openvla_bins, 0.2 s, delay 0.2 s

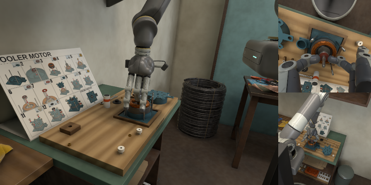R 1 21 751, -6 94 33, -19 31 -93, 20, tips 0 -25 158, 30 106 171, 0 19 160, -30 101 173. Camera 379, 6 -94 -34

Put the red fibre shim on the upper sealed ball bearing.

128 125 127 128 128 128 51 128 124 128 128 131 126 128 133 128 128 132 126
